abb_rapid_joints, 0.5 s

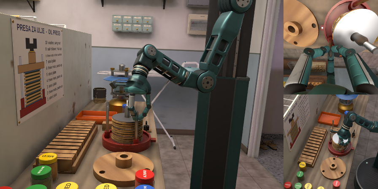R joints 61 13 107 29 -92 139, 318 -325 111, 0 0 -100, -98 20 0, 5, tips 0 -11 151, 9 5 152, -9 5 152. Torso joints 739. Base. Camera 1172 -85 374, -95 -25 -20, -26 96 4
MoveAbsJ [61.4,12.9,107.4,29.2,-91.8,138.9], vmax, fine, tool0;
g_MoveTo 4.9;
Set_thumb [0.0,-11.3,151.1];
Set_index [8.8,5.1,151.9];
Set_middle [-9.3,5.4,151.7];
Set_torso [738.7];
Set_base [0.0,0.0,0.0];

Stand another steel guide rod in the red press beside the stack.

MoveAbsJ [61.5,12.6,107.0,29.2,-91.0,138.4], vmax, fine, tool0;
g_MoveTo 13.1;
Set_thumb [0.0,-17.6,151.2];
Set_index [14.2,8.2,152.1];
Set_middle [-14.2,8.4,151.8];
